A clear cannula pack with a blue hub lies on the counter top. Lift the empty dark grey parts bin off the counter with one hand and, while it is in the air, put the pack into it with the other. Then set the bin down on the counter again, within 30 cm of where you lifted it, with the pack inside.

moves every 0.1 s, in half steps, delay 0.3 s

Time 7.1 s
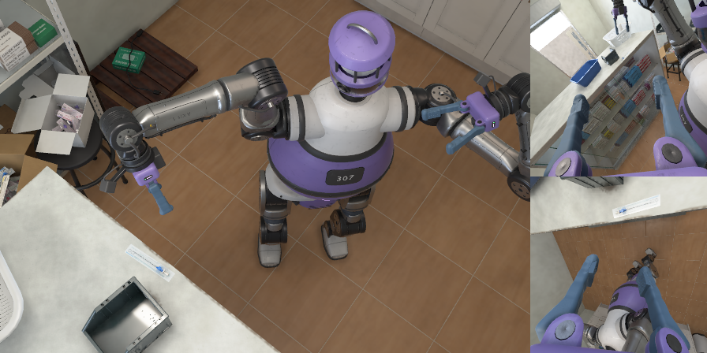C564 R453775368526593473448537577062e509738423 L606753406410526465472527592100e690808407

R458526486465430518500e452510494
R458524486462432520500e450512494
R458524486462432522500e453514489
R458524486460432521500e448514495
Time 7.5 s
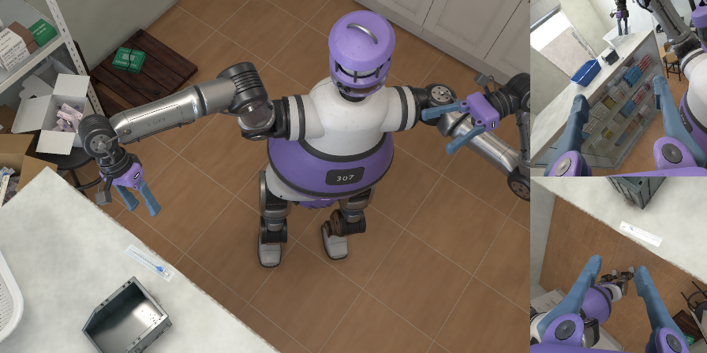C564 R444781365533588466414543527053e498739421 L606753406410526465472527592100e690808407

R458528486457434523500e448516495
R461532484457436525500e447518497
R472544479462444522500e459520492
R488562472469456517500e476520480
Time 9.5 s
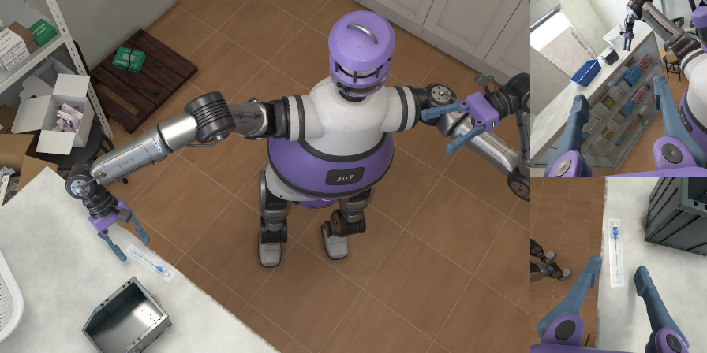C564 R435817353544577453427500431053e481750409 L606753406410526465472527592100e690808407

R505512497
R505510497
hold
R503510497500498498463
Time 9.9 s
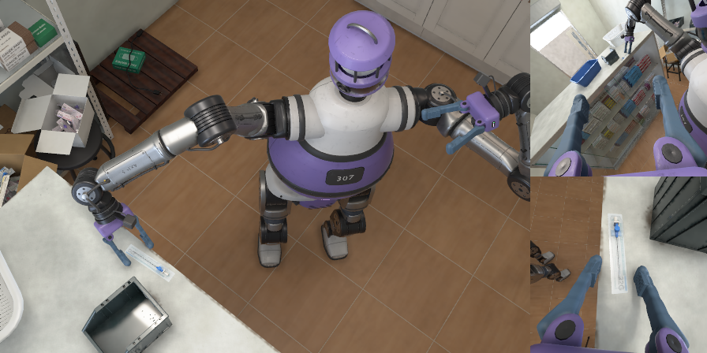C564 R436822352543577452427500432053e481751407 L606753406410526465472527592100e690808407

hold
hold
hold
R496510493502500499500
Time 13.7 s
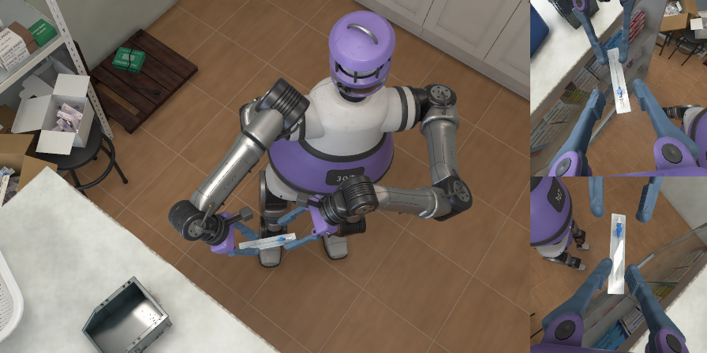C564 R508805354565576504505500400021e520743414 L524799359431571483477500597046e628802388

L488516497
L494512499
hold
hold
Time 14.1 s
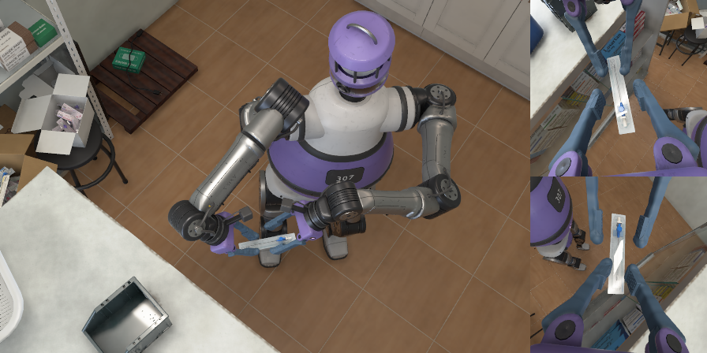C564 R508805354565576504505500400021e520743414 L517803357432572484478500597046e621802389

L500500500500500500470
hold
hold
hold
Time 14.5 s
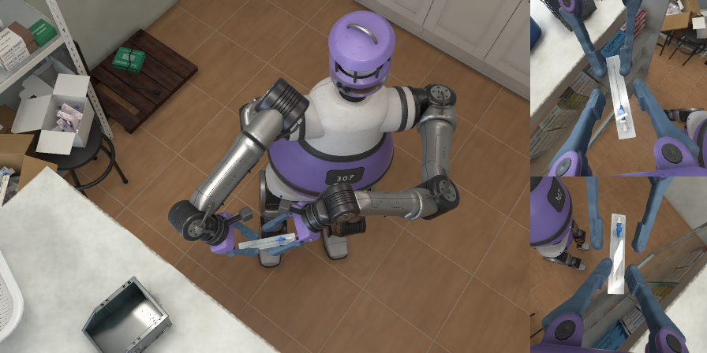C564 R508805354565576504505500400021e520743414 L516804357432571484477500597046e621803389

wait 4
R500502500500500500526
hold
hold
R500500500
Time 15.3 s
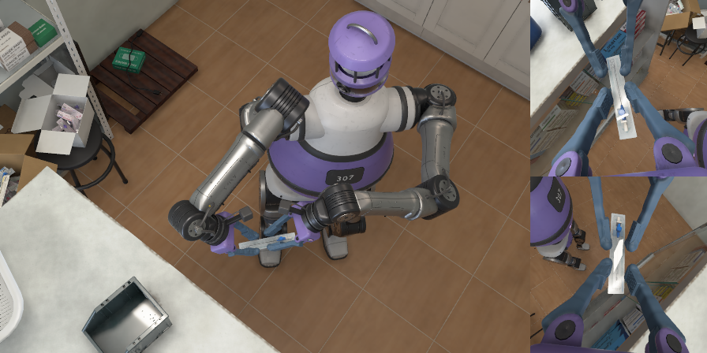C564 R508805354565576504505500400021e520743414 L516804357432571484477500597020e621803389

hold
hold
R490484500
R472458497
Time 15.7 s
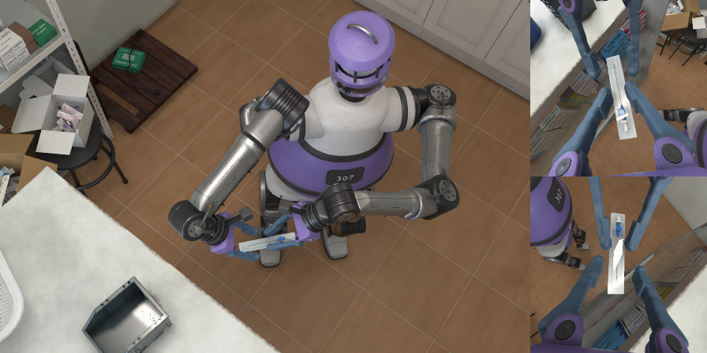C564 R508805354565576504505500400047e520743414 L516804357432571484477500597021e621803389

R452442494500510500500
R437440487500528500500
R434450482500542500500 L511492505500502498500
R439468479500552500500 L535476510501504496500
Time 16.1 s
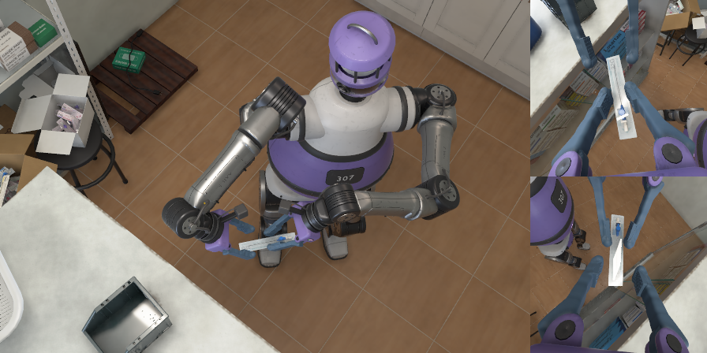C564 R504799354565576503504500400047e518743414 L516804357432571484477500597021e621803389

R448480477500556500500 L554462515501506494500
R454486478500556500500 L563454519502506492500
R454490478500554502500 L563454519502506490500e529478501
R452492478500554502500 L561454519502508492500
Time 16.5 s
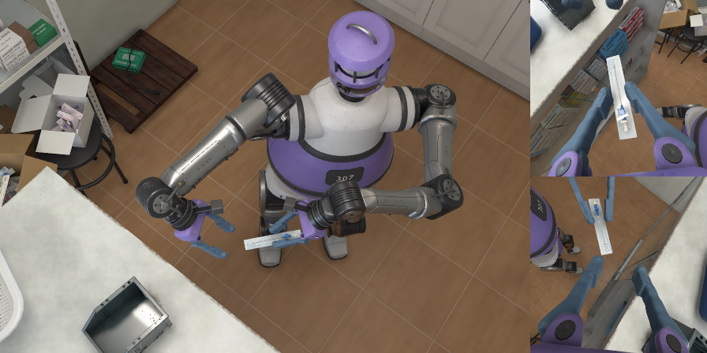C564 R490790350562576482471500404047e513741416 L521801359433573485479500598020e623802388

R452492478500556500500 L561456519502508492500
R454492478500556500500 L564456518502506492500
R452492478500554502500 L563454519502506490500
R451492480500554502500 L561454519500508490500
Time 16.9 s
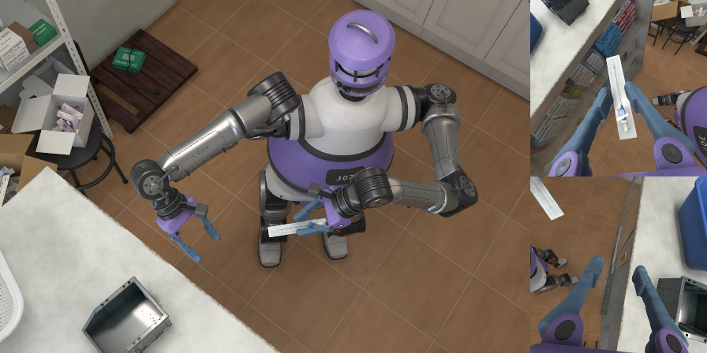C564 R479787345549576458434500424047e516741416 L535791363436577490485500599020e630797388

R451492480500556500500 L561454519500508492500
R451492480500556500500 L561454519502506492500
R451490482500554502500 L560458517502506492500
R451490482500554502500 L554462515502506492500e530462520
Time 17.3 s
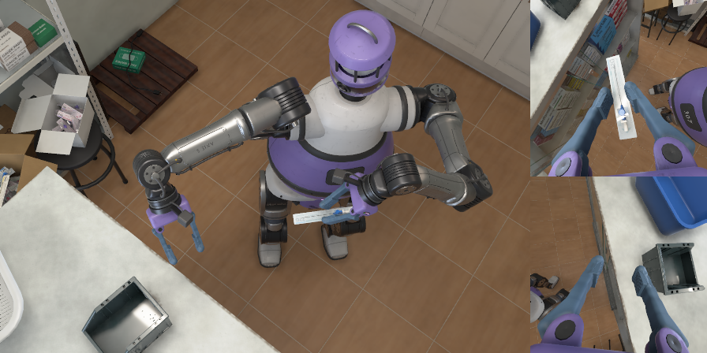C564 R469785340527577442409500458047e521742415 L549781367441581493490501599020e637791390

R451492482500554500500 L536474511
R451492482500556500500 L515486506
R449492481500556500500 L502498500
R449494481500556502500
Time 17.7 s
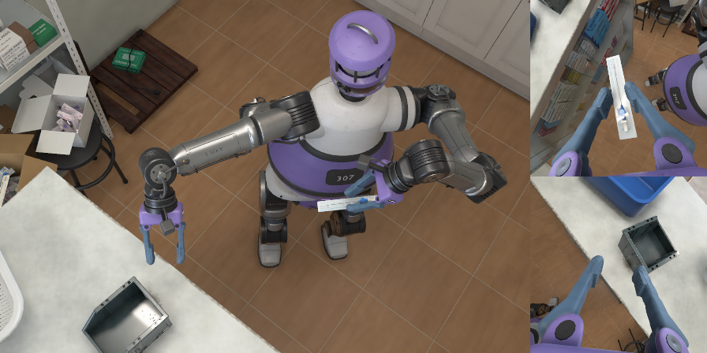C564 R458783336501577436400500499047e527747410 L561772371445584497494500600020e643784393

R448496483500554502500
R449500481500554500500
R447514479500550500500
R449538473500542500500e484538455
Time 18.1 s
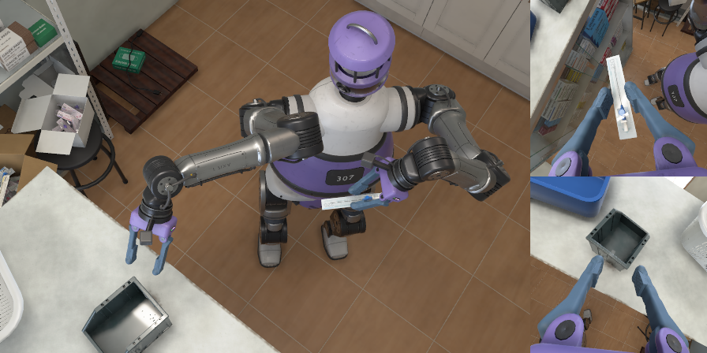C564 R447782332474577441408500540047e531753401 L562771371446584497494500600020e644782394

R455548473498528500500
R472546479
R484534488500502502500
R493520494
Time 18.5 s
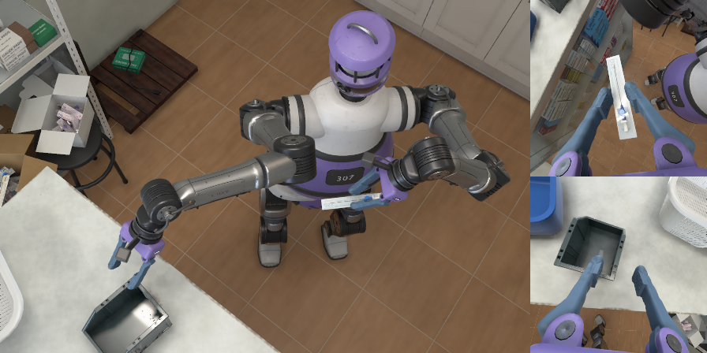C564 R436787327456577454427500569047e529762391 L562771371445584497494500600020e644782394

R499508498
R500504500
hold
R500500500
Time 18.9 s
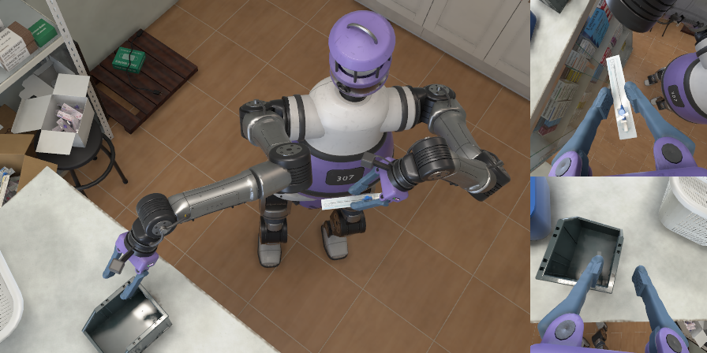C564 R432793324455576454429500570047e527766387 L562771371445584497494500600020e644782394

hold
R495512495
R485534484
R481548477
R481546477
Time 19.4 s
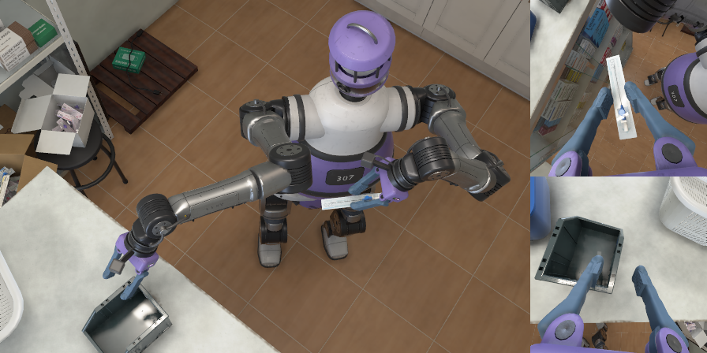C564 R432793324455576454429500570047e527766387 L562771371445584497494500600020e644782394

R484538482
R488530489499500498500
R494522492
hold
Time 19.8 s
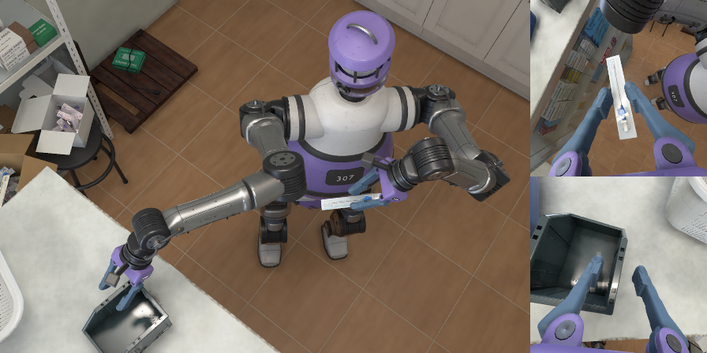C564 R428803320455577455429500570047e524769384 L562771371445584497494500600020e644782394

hold
R502498500500500502460
R501498502500500502460
R500500500500500500460
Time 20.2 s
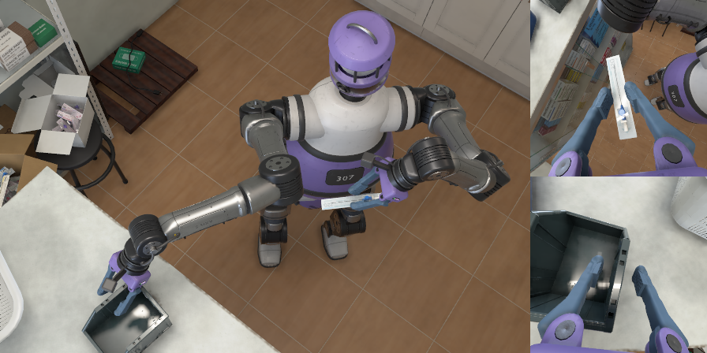C564 R427807318455577454429501570047e522771382 L562771371445584497494500600020e644782394

R498500500500500498464
hold
hold
hold
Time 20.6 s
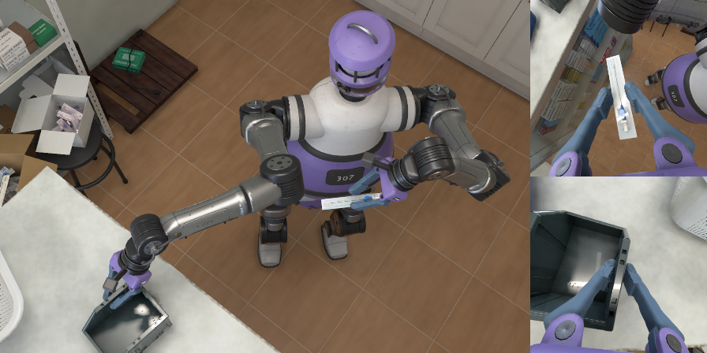C564 R427807318455577454429501570005e522771382 L562771371445584497494500600020e644782394

hold
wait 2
R502470500
R505444503500496502500
R524440518500482502500
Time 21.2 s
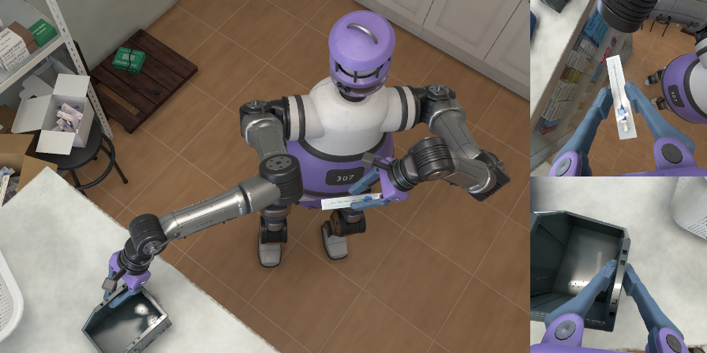C564 R427807319456577454429501570004e522771382 L562771371445584497494500600020e644782394

R544452531500466500500
R554468540499456498500
R556484540500454498500 L500500502498500500500
R558494539500454500500e513452557
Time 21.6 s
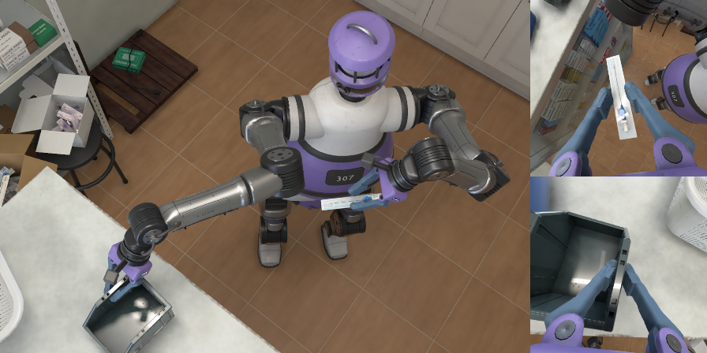C564 R430797321459577450423500563004e522767385 L562771371446584497494500600020e644782394

R559498537500454500500e509456556
R559496535500454498500
R560496531500454498500
R563496528500454500500
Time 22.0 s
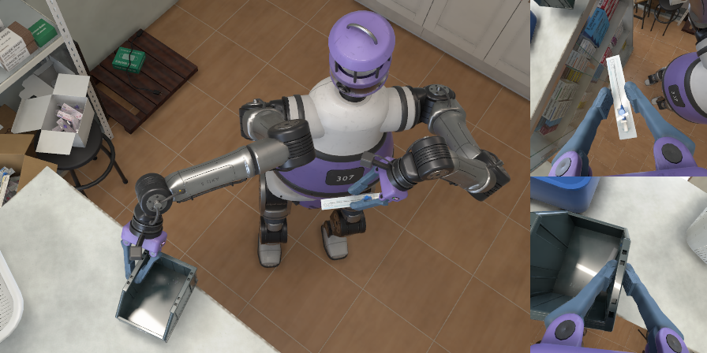C564 R443793330479576439406500533004e527755397 L562771371446584496494501600020e644782394

R564496526500454500500 L500500498
R566496526502454499500
R566496524502454499500
R564496524500454498500
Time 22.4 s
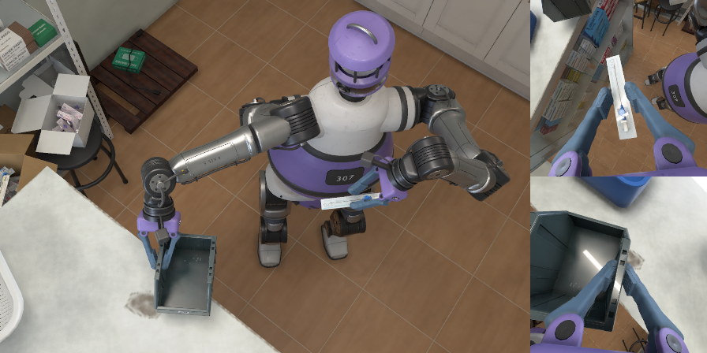C564 R457792336501576435400500498004e528748407 L562771371446584496494501600020e644782394

R564498524500454498500e492482531
R567496522500454500500
R567496522500454500500
R567496522500454498500
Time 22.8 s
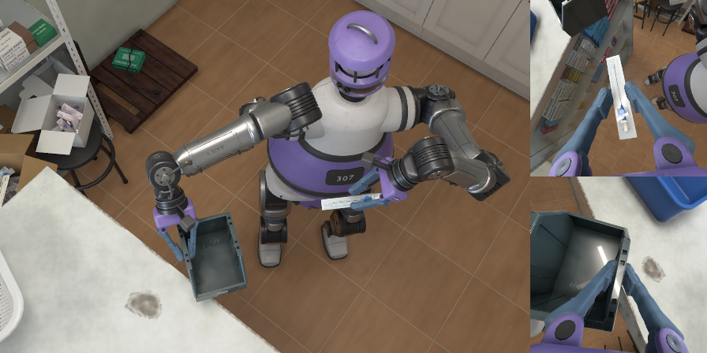C564 R471792342523577440407500464004e528745414 L562771371446584496494501600020e644782394

R565496520500454498500
R565496520500454498500
R565496520500454498500
R567496520500454500500
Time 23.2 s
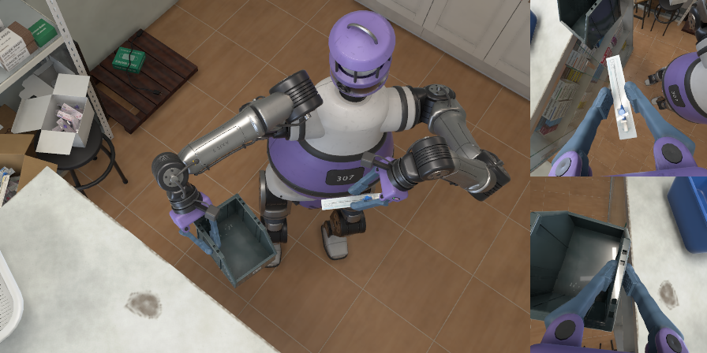C564 R486791347543577452425500434004e528742419 L562771371446584496494501600020e644782394

R565496522500454500500 L496502501
R565496522502454500500e500498508 L469506507
R565496522502454499500 L437512514
R563496521500454498500 L414520516
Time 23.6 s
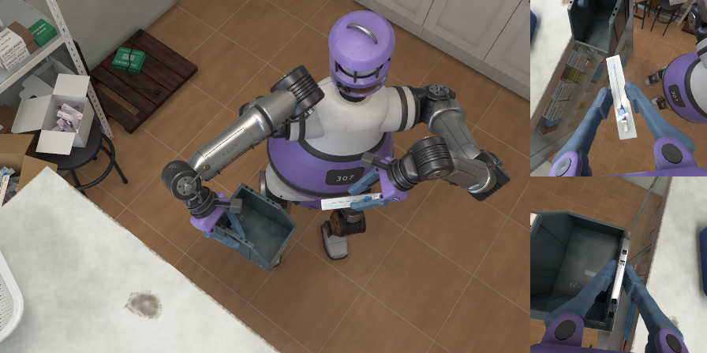C564 R501790351556577469453499412004e529741422 L562771371446584496494501600020e644782394

R561498521500456498500 L408524513
R555498520500460500500 L418528509
R544496515500468500500 L432530502
R525496508500482498500 L447528499
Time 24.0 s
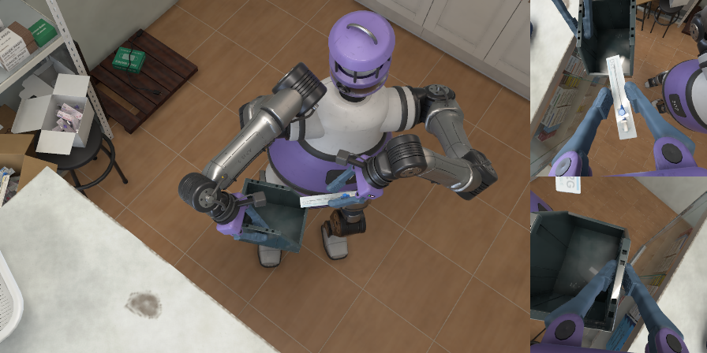C564 R515790356563577491486500401004e530741423 L548774374446584496494501600020e637781394

L461524499
L476516498500500500500
L488508499
L496502499
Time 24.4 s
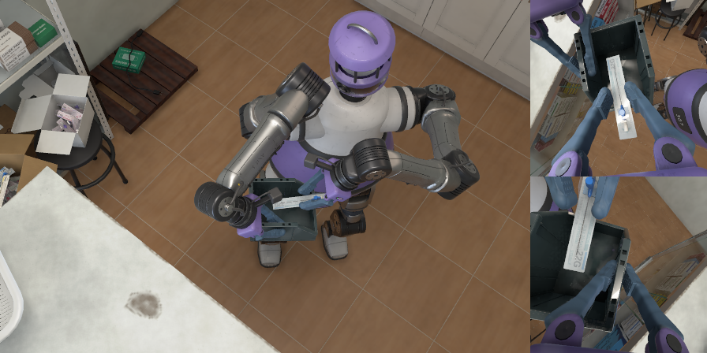C564 R523789359564577504506500400004e532742423 L534781374446584496494500600020e626782394

R500500500502500500500
hold
hold
L488522499498502500500
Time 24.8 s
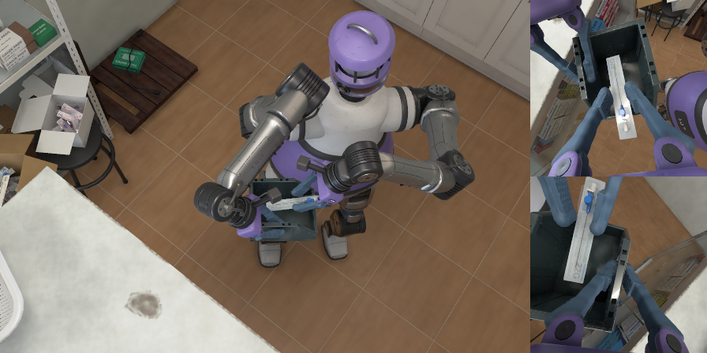C564 R523789359564576504506500400004e531742423 L531782374446584496494500600020e623783394

L475544500499504498500
L471554499499506498500
L474552498498504500500
L482544498499502506500
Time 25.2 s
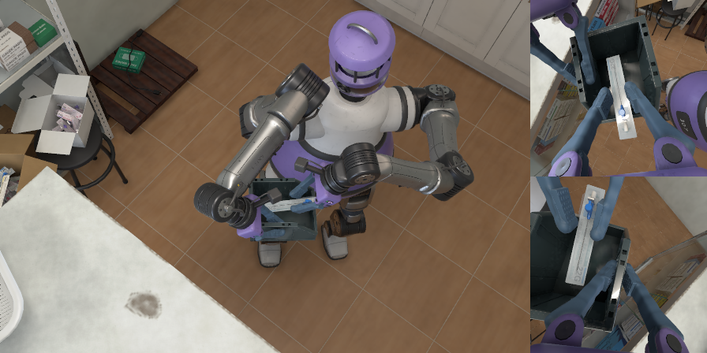C564 R523789359564577504506500400004e531742423 L529786374446584496495501600020e623784394

L492540500499502512500
L500532500498500518500
L504526501499500520500
L504522499499500520500
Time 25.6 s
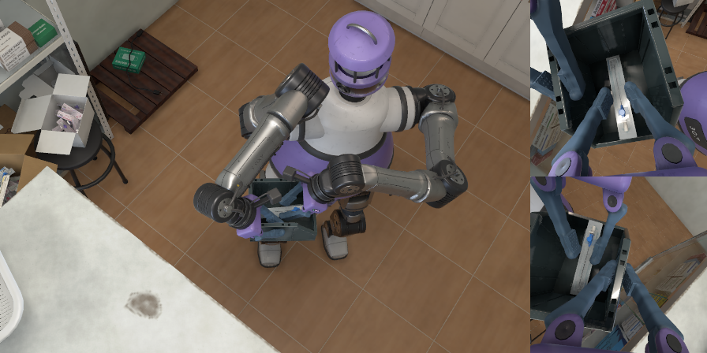C564 R522789359564577504506500400004e531742423 L524796374445583497498502600020e622790392

L502518499500500518500
L502512500501500513500
L502506500501500506512
R500500502 L500502500
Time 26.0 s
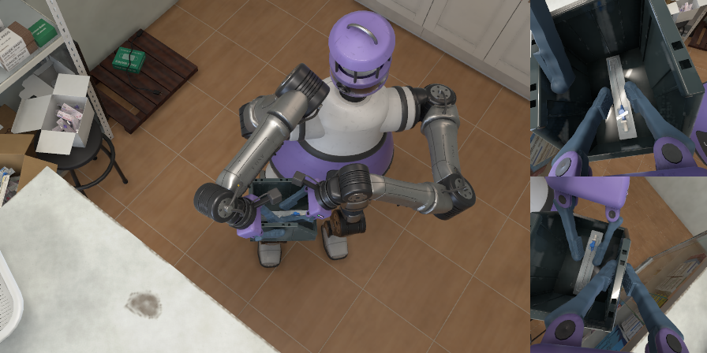C564 R522789359564577504506500400004e531742423 L525802374433574496497503600020e630800388

hold
hold
hold
hold
